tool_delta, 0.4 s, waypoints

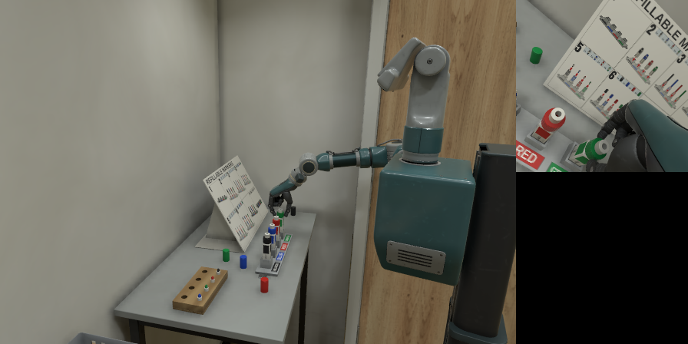R 87 506 1280, 2 100 1, -97 2 24, 18, tips 16 23 124, 16 67 125, 7 45 70, -10 41 62, -22 41 56. Base. Camera 617, 0 26 97, 100 -1 0

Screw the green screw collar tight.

R499500500500500500484t486512500i513489499m500500500r500500500l501500499 B500500500
